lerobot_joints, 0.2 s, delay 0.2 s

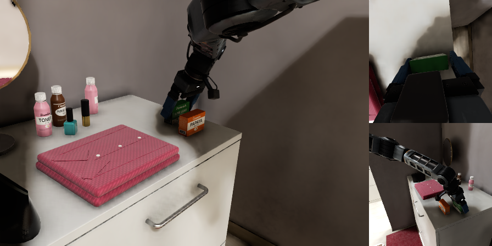R joints -10 68 100 63 130 60 112, 986 -233 818, 42 0 -91, 1 -100 0, 94. Torso joints 422. Camera 434 451 1139, 56 -74 -38, -78 -63 6
{"j1.pos": -10.2, "j2.pos": 68.1, "j3.pos": 100.2, "j4.pos": 63.1, "j5.pos": 130.2, "j6.pos": 60.1, "j7.pos": 112.1, "grip.pos": 100, "t1.pos": 421.9}

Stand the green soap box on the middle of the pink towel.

{"j1.pos": -10.2, "j2.pos": 68.1, "j3.pos": 100.2, "j4.pos": 63.0, "j5.pos": 130.2, "j6.pos": 60.0, "j7.pos": 112.1, "grip.pos": 79, "t1.pos": 421.9}
